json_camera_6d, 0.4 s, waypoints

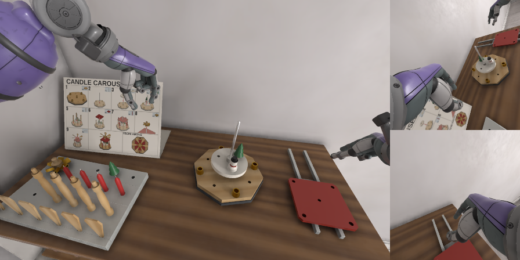R 413 62 494, -31 36 88, 84 -32 43, 22, tips 15 21 125, 15 73 126, 6 43 74, -10 40 66. L -130 -71 438, -9 74 66, -74 39 -54, 19, tips 15 -23 124, 15 -70 125, 7 -43 74, -10 -40 66. Base. Head 9 36. Camera 1315, 0 -81 -59
{"right": {"position": [0.413, 0.062, 0.494], "rotation": [-0.437, -0.876, 0.204, 0.843, -0.319, 0.432], "gripper": 0.022, "thumb": [0.015, 0.021, 0.125], "index": [0.015, 0.073, 0.126], "middle": [0.006, 0.043, 0.074], "ring": [-0.010, 0.040, 0.066]}, "left": {"position": [-0.130, -0.071, 0.438], "rotation": [0.662, 0.541, -0.519, -0.745, 0.394, -0.539], "gripper": 0.019, "thumb": [0.015, -0.023, 0.124], "index": [0.015, -0.070, 0.125], "middle": [0.007, -0.043, 0.074], "ring": [-0.010, -0.040, 0.066]}, "base": [0.000, 0.000, 0.000], "head": [0.155, 0.633]}

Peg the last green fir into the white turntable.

{"right": {"position": [0.414, 0.062, 0.495], "rotation": [-0.437, -0.876, 0.205, 0.844, -0.319, 0.432], "gripper": 0.022, "thumb": [0.015, 0.021, 0.125], "index": [0.015, 0.073, 0.125], "middle": [0.006, 0.043, 0.074], "ring": [-0.010, 0.040, 0.066]}, "left": {"position": [-0.221, -0.019, 0.485], "rotation": [0.597, 0.521, -0.611, -0.801, 0.349, -0.485], "gripper": 0.019, "thumb": [0.015, -0.024, 0.124], "index": [0.015, -0.070, 0.125], "middle": [0.007, -0.043, 0.074], "ring": [-0.010, -0.040, 0.065]}, "base": [0.000, 0.000, 0.000], "head": [0.155, 0.633]}
